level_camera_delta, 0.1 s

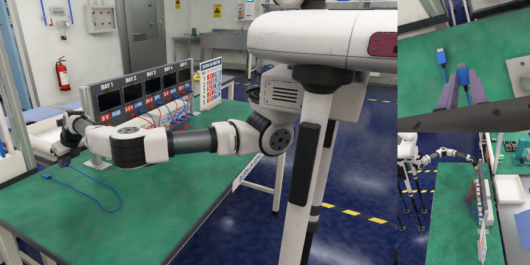R -511 526 948, -44 86 27, 51 -1 86, 19. Base. Camera 587, 0 39 92, 100 1 0

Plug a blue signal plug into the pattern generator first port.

R549492470500500499490 B500500500
